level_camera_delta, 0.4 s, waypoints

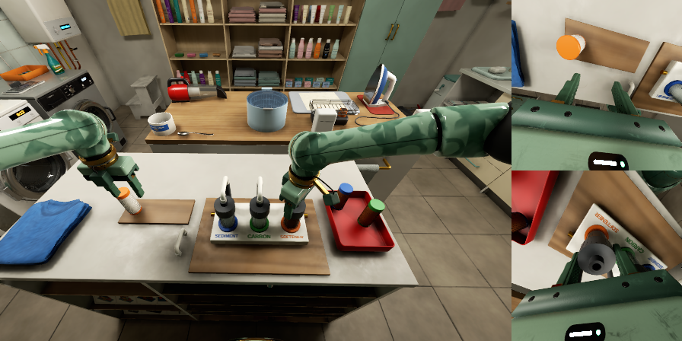R 111 459 310, -1 100 0, -66 0 -75, 57. L -366 429 339, 0 100 0, 100 0 -1, 59. Base. Head 0 45. Camera 590, 0 71 71, 100 0 0

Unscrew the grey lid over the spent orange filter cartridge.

R502500499500388499490 L437497537500500501503 B500500500 E499500
